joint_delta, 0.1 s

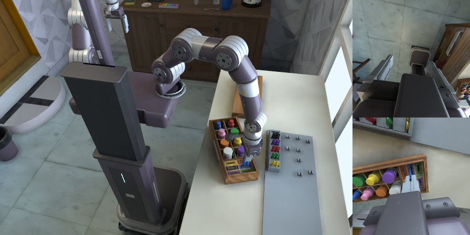R joints 110 38 34 90 0 19 -42, -68 -545 108, 0 1 -100, -93 -37 0, 4. L joints 7 34 -6 97 0 55 -7, 492 244 338, 0 0 -100, 0 -100 0, 94. Torso joints 810. Base. Camera -760 -489 1045, 66 23 -72, 26 -96 -7

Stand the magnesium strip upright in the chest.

R500507502496500494500502 B500500500
